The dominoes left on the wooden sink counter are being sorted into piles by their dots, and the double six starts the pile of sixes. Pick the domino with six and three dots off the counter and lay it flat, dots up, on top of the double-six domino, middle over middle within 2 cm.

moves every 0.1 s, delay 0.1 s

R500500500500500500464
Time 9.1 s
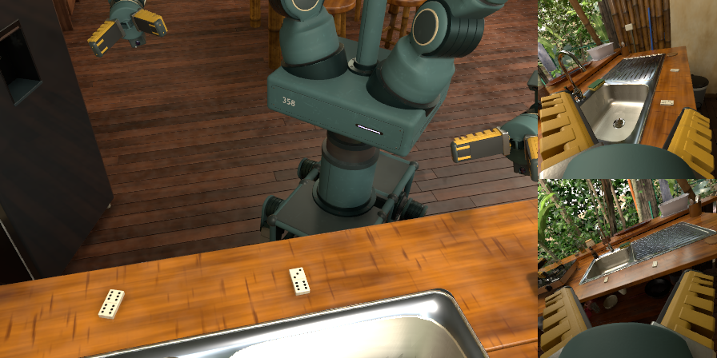C542 R433601461520507402405523482087e466530536 L578607377418507444450539577087e624529442

R503501497501500500500
R508502492502500501500
R516504483504499502500
R523506475505499503500
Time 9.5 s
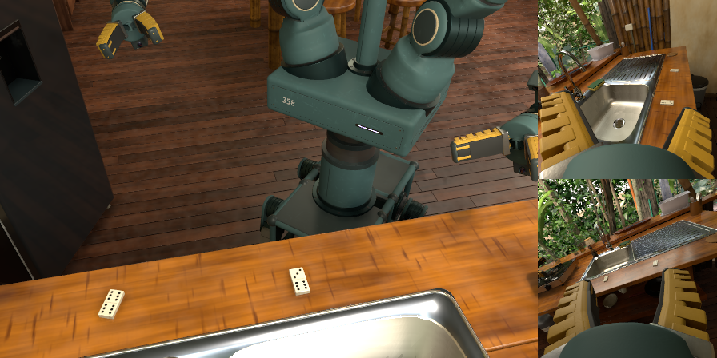C542 R437602457521510403404523482053e466529535 L578607377418507444450539577087e624529442

R528508469507499504500
R533510465509499504500
R535511463511499505500
R535512463511499505500
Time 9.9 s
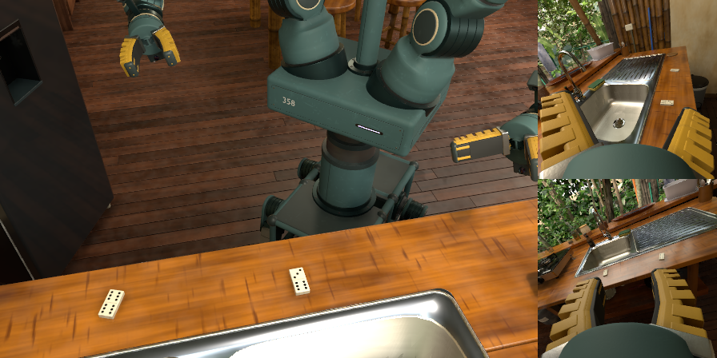C542 R450606442521523405403519483052e468528531 L578607377418507444450539577087e624529442

R534511463511499505500
R534511463512498505500
R535512462512498506500
R533513463512499506500
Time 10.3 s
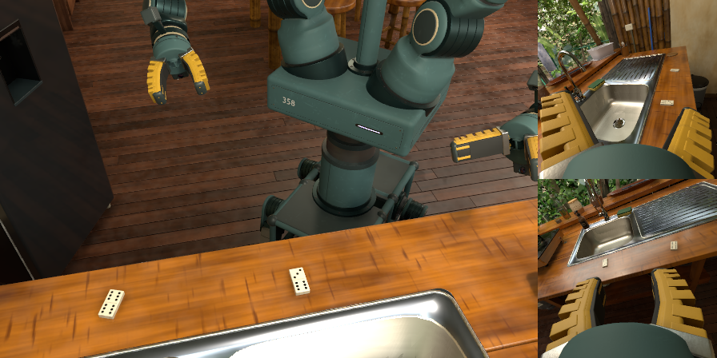C542 R464611426522540411403515483052e469527523 L578607377418507444450539577087e624528442

R535514462512499506500
R533513463512499506500
R534514463512498506500
R533515464512498506500
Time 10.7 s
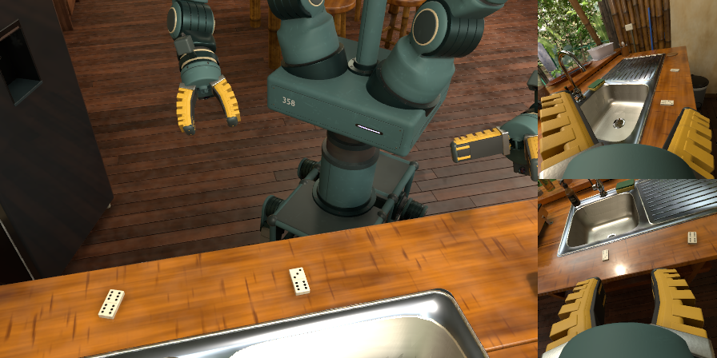C542 R478617410519557420402510483052e470530509 L578607377418507444450539577087e624528442

R532515463512499505500
R532516463511499505500
R532518463511499506500
R532519463511499506500
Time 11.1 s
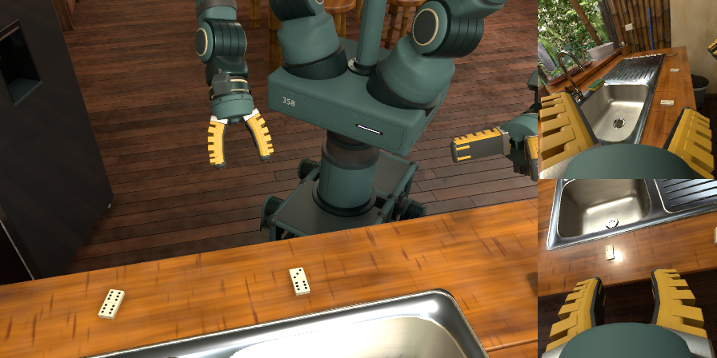C542 R492624394516571432402505482052e475534491 L578607377418507444450539577087e624528442

R531520463510499505500
R529523464509499505500
R527525467508499504500
R524527469507499503500
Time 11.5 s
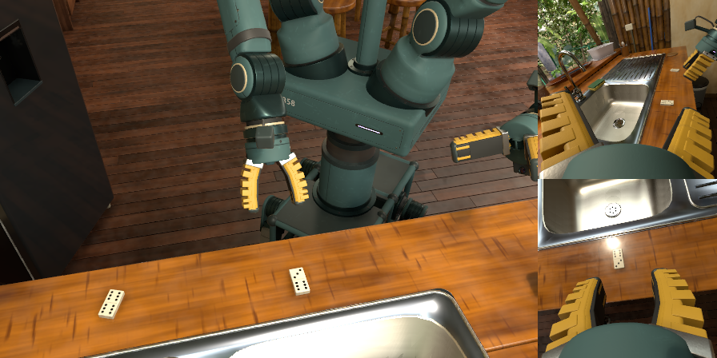C542 R505634379512581443402501481052e480544472 L578608377418507444450539577087e624528442

R519527474505499503500
R513526480
R508520487
R504514493
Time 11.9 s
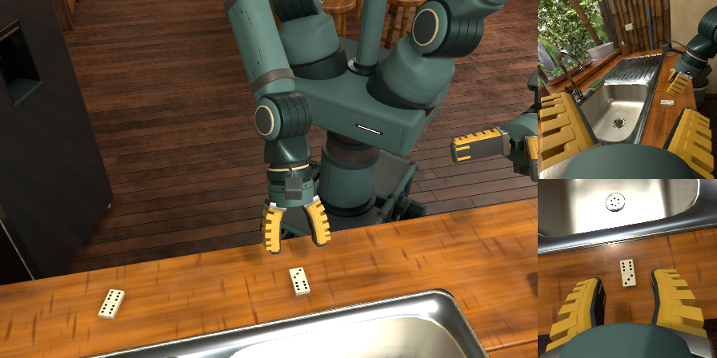C542 R511645370511584447402500480052e485554461 L578608377418507444450539577087e624528442

R501508497
hold
hold
R500501500
R500505498
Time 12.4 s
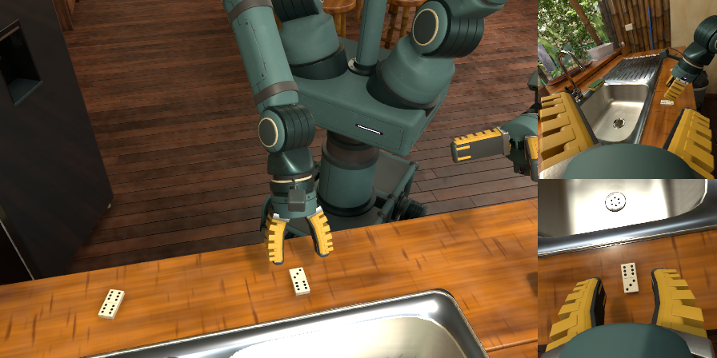C542 R511647369511584447402500480052e486555460 L578607377418507444450539577087e624529442

R500511495
R501517493e507511490
R501521492e508514488
R502520494e507513490
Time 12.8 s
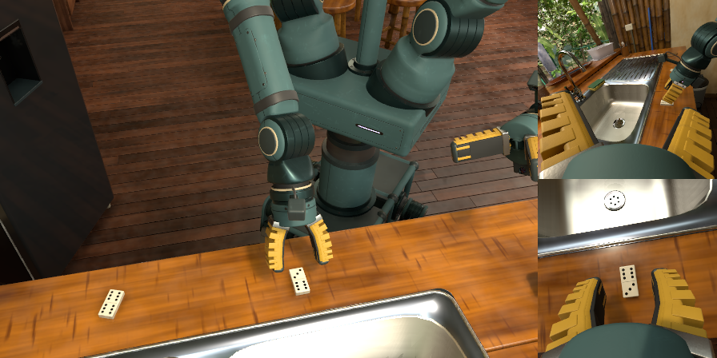C542 R512652367511584447402500480052e488560456 L578607377418507444450539577087e624529442

R500517497e505510492
R500511498e504506495
R500506499
R500503500
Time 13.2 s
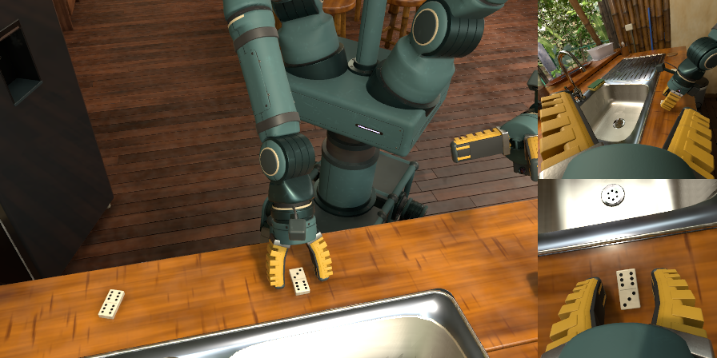C542 R512658365511584447402500480052e489563454 L578607377418507444450539577087e624529442

hold
hold
hold
R500500500500500500462
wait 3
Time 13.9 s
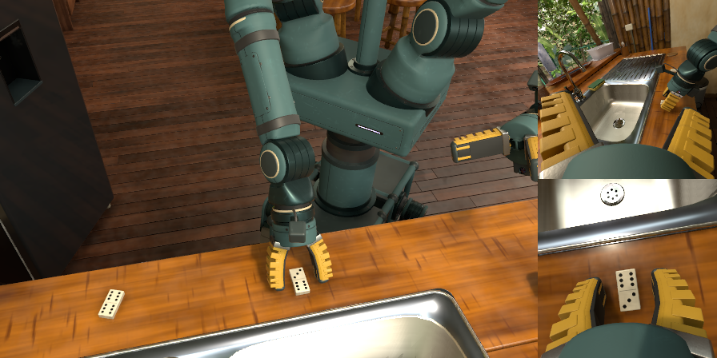C542 R512659365511584447402500480052e490563454 L578607377418507444450539577087e624529442

hold
hold
hold
hold
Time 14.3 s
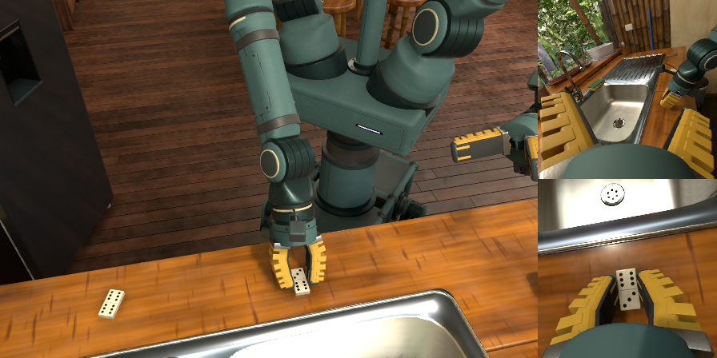C542 R512659365511584447402500480022e490563454 L578607377418507444450539577087e624529442

R499498500500500500492
R497493499
R490488498500500500504
R480484497500501500500
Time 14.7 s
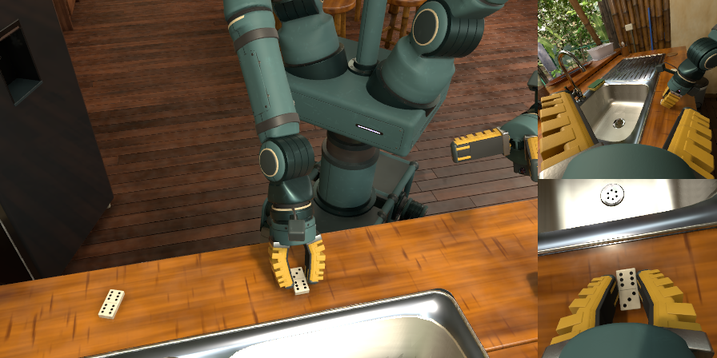C542 R511657365511584447402500480022e487563455 L578608377418507444450539577087e624529442

R467483495500503499500
R457485494500505499500
R449488493500507500500
R448491493500508500504
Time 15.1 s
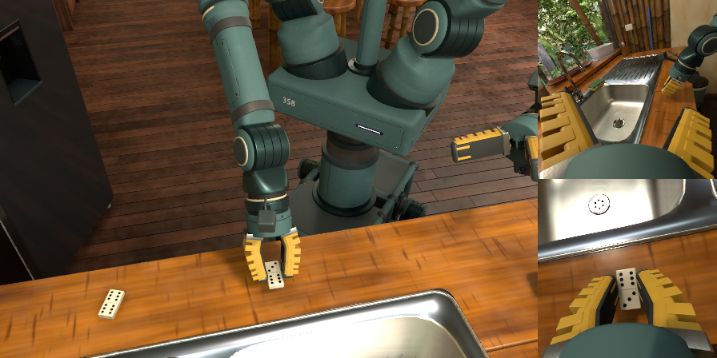C542 R496650363508584446401500485022e476564460 L578607377418507444450539577087e624529442

R446493492500509500500
R444495492500509500500
R446497492500509500500
R446498492499510500500
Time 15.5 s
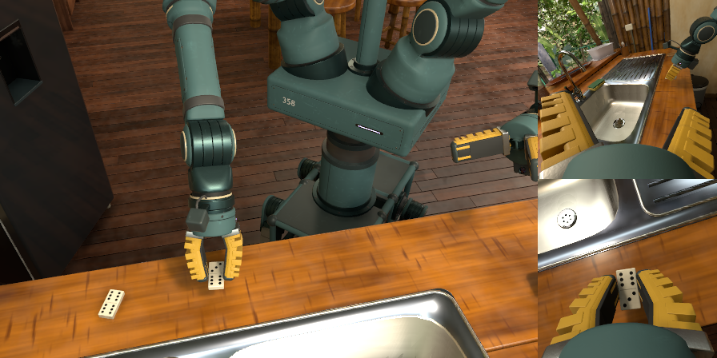C542 R473648360501584446400500498021e466570463 L578607377418507444450539577087e624529442

R446500492499510501500
R448501492500508501500e491520498
R454503493500507500500e494520496
R461503494500506500500e495520496
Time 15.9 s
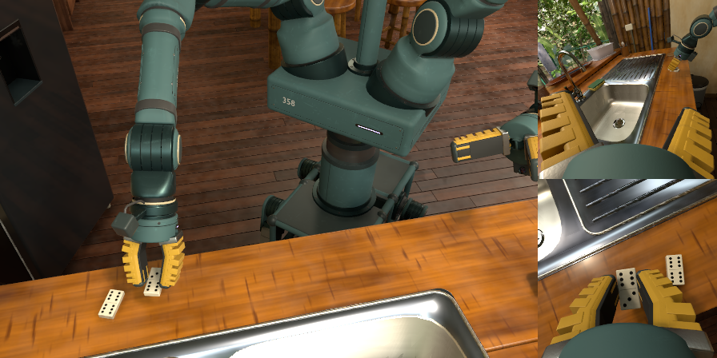C542 R450648357494584446401500511021e462578462 L578607377418507444450539577087e624529442

R471504496500504501500
R481504497500503501500
R489502498
hold
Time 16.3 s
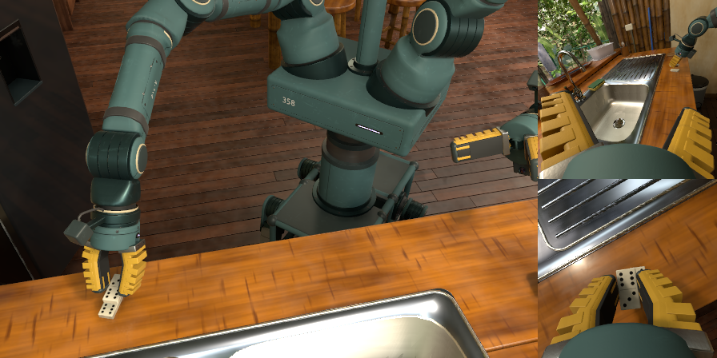C542 R439649356491584447401500517021e461584461 L578607377418507444450539577087e624528442

hold
hold
R498503500
R497507500
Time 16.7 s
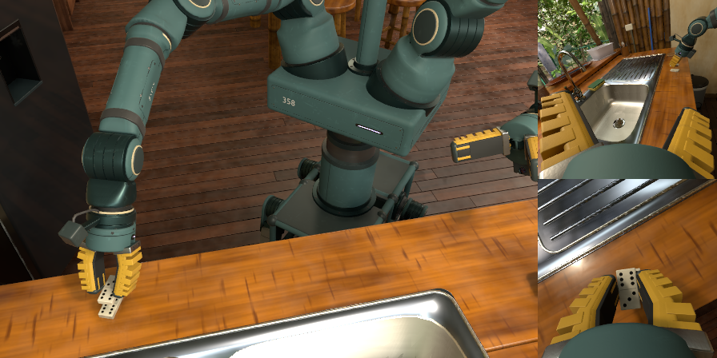C542 R438650356490584447401499517021e461585461 L578607377418507444450539577087e624528442

R496511500
R497513500
R498512500
R498509500
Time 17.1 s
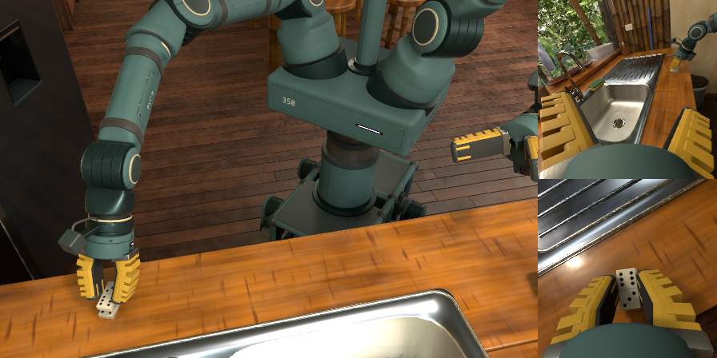C542 R437654356490584447401500517021e460588460 L578607377418507444450539577087e624528442

R499507500
R500505500
hold
hold
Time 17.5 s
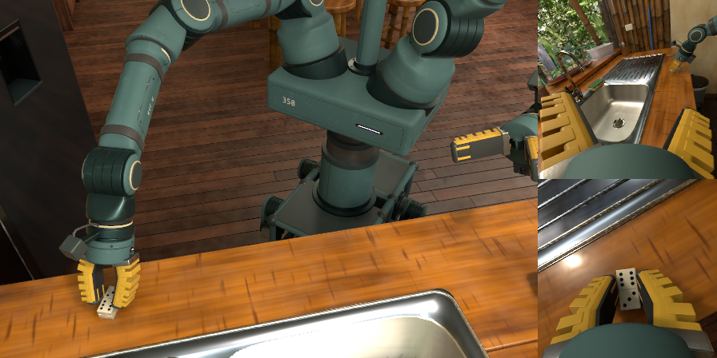C542 R437656356490584447401499517021e460590460 L578607377418507444450539577087e624528442

R500501500500500500533
hold
hold
hold
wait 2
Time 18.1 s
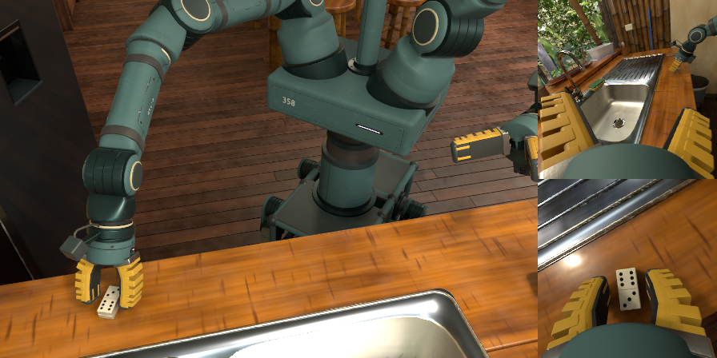C542 R436657356490584447401499517052e460590460 L578608377418507444450539577087e624528442

R500496500
R500491500
R500481503
R501472508
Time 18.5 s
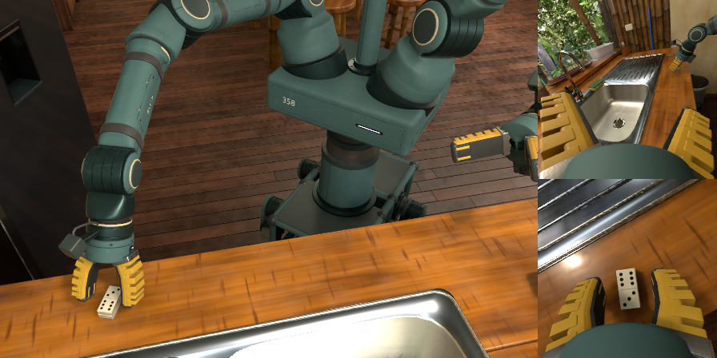C542 R436654356490584447401499517052e460587461 L578607377418507444450539577087e624528442

R502464515
R503462522
R503466525
R503473524
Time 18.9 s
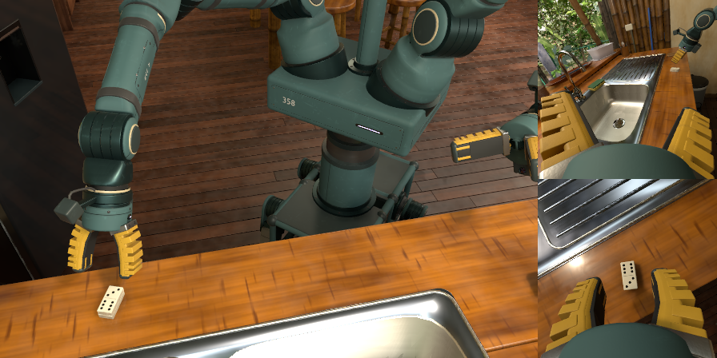C542 R438639363490584446401499517052e457571470 L578607377418507444450539577087e624528442

R503481519
R502487513
R501494507
R500498503
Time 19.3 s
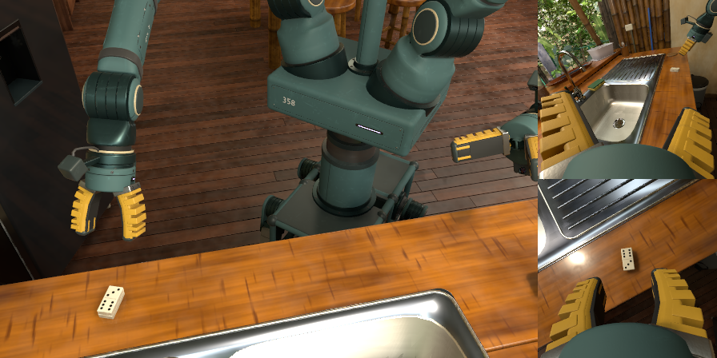C542 R439632370490584446401499517052e456564476 L578607377418507444450539577087e624528442

hold
hold
R500500500
hold
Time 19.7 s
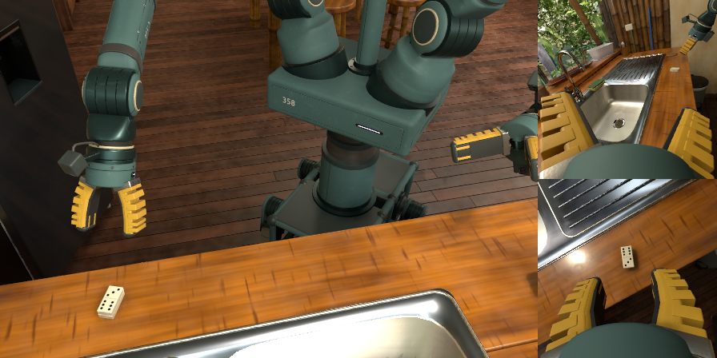C542 R439631371490584447401499517052e456564476 L578607377418507444450539577087e624528442

hold
hold
hold
hold
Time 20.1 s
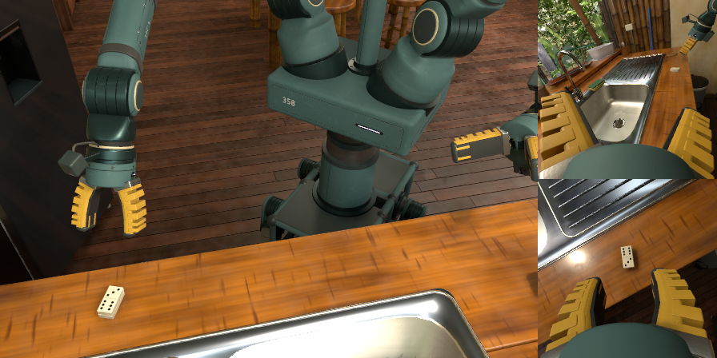C542 R439631371490584447401499517052e456564476 L578607377418507444450539577087e624528442

hold
hold
hold
hold
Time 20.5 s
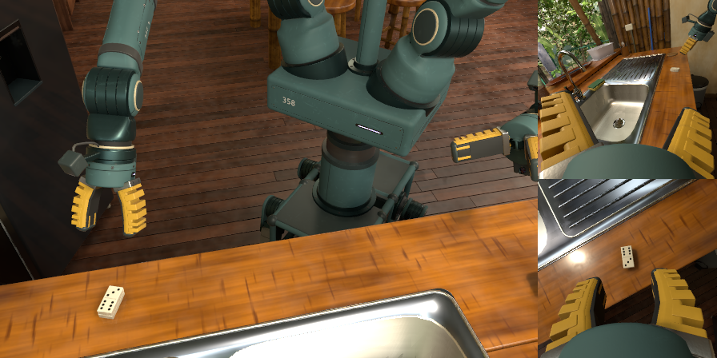C542 R439631371490584447401499517052e456564476 L578607377418507444450539577087e624528442

done
